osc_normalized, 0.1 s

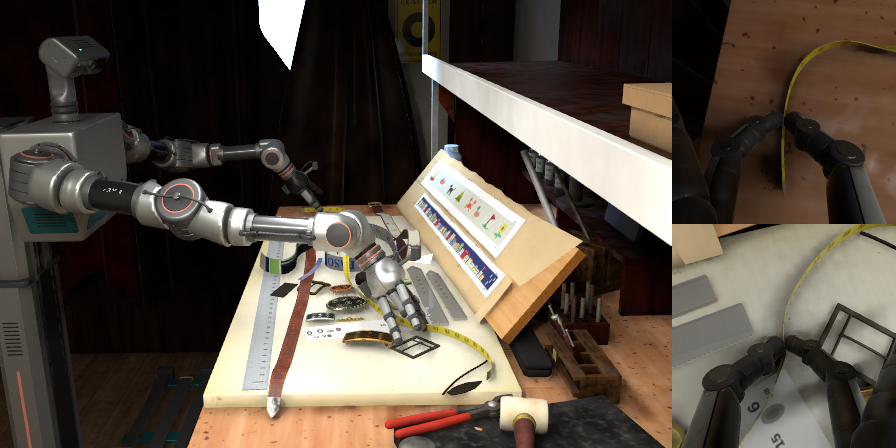R 892 -462 966, 60 -26 -76, -27 -96 11, 0, tips 0 -9 146, 23 102 130, 0 7 149, -23 102 130. L 645 583 940, 61 10 -78, 8 -100 -6, 0, tips 0 9 147, 23 -97 134, 0 -8 149, -23 -97 134. Camera 760 -1777 1546, -2 96 -27, 100 2 -3

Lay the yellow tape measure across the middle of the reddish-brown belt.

[-0.005, 0.000, 0.060, -0.003, -0.010, -0.001, 1.00, 0.000, 0.006, -0.005, 0.000, -0.012, 0.019, 0.000, -0.006, -0.006, 0.000, -0.012, 0.019, 0.007, 0.002, 0.059, 0.000, -0.009, -0.027, 1.00, 0.000, -0.009, -0.005, 0.000, 0.019, 0.019, 0.000, 0.000, 0.000, 0.000, 0.019, 0.019]
